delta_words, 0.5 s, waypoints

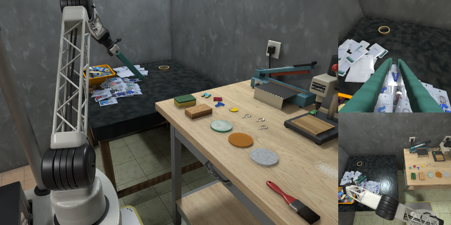R -246 637 1791, 52 80 31, 52 0 -86, 23. Camera 1421, -1 47 88, 100 2 0

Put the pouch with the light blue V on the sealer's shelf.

R left 30 up 28 near 22 tipaway 0 open 41
